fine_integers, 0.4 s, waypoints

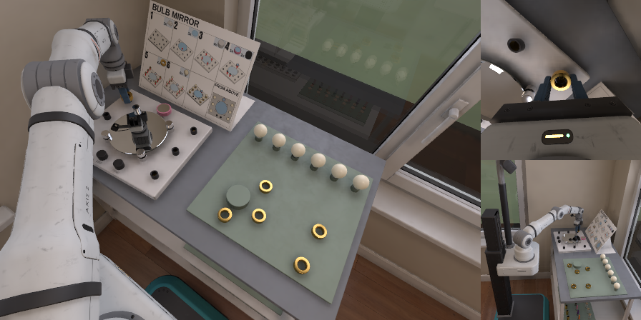R 562 564 53, 0 0 -100, 63 78 0, 38. Base. Camera 205 -106 671, 50 26 -82, 56 -82 8
56204,56431,5284,10415,29610,31,3801,0,0,0

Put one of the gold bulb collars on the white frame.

56254,56502,3854,10415,29607,49,5201,-1,1,0
